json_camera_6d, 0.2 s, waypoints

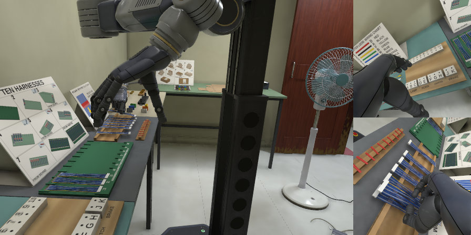R -296 -19 1326, -6 96 29, 1 29 -96, 8, tips 18 30 107, 18 62 108, 6 44 66, -10 42 59, -22 41 54. L -86 0 466, -4 96 28, 98 -1 19, 96, tips 15 12 123, 21 -106 124, 4 -106 125, -13 -107 122, -28 -104 102. Base. Camera 411, 4 -96 -28
{"right": {"position": [-0.296, -0.019, 1.326], "rotation": [0.998, 0.054, 0.027, 0.010, 0.291, -0.957], "gripper": 0.008, "thumb": [0.018, 0.030, 0.107], "index": [0.018, 0.062, 0.108], "middle": [0.006, 0.044, 0.066], "ring": [-0.010, 0.042, 0.059], "little": [-0.022, 0.041, 0.054]}, "left": {"position": [-0.086, 0.000, 0.466], "rotation": [-0.190, -0.286, 0.939, 0.981, -0.014, 0.194], "gripper": 0.096, "thumb": [0.015, 0.012, 0.123], "index": [0.021, -0.106, 0.124], "middle": [0.004, -0.106, 0.125], "ring": [-0.013, -0.107, 0.122], "little": [-0.028, -0.104, 0.102]}, "base": [0.000, 0.000, 0.000]}

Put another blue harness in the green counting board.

{"right": {"position": [-0.297, -0.004, 1.275], "rotation": [0.998, 0.061, 0.029, 0.011, 0.286, -0.958], "gripper": 0.005, "thumb": [0.018, 0.032, 0.105], "index": [0.018, 0.059, 0.106], "middle": [0.006, 0.044, 0.066], "ring": [-0.010, 0.041, 0.059], "little": [-0.021, 0.040, 0.054]}, "left": {"position": [-0.087, 0.000, 0.466], "rotation": [-0.189, -0.287, 0.939, 0.981, -0.013, 0.194], "gripper": 0.096, "thumb": [0.015, 0.012, 0.123], "index": [0.021, -0.106, 0.124], "middle": [0.004, -0.106, 0.125], "ring": [-0.013, -0.107, 0.122], "little": [-0.028, -0.104, 0.102]}, "base": [0.000, 0.000, 0.000]}
